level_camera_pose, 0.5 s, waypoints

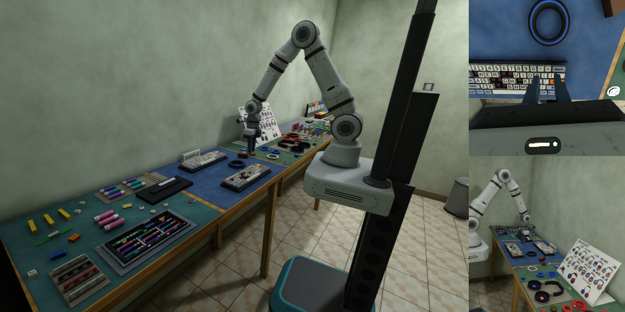R 102 404 1148, 0 100 -1, 52 0 85, 25. Base. Camera 523, 1 36 93, 100 -3 0
R526601537500600499552500585025 B500500500

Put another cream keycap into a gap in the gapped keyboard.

R524601586500600499530501595025
